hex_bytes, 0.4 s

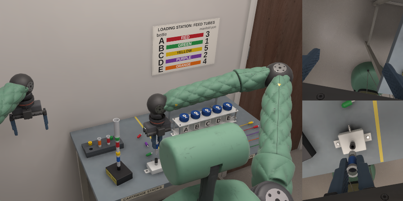R 35 866 1095, 0 100 0, 91 0 42, 15. L -490 771 1071, 0 100 0, 93 0 36, 110. Camera 1008, 1 50 86, 100 -1 0

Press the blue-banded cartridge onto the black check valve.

8027FA87D8008007FFFFF8007FD8018008007FF000
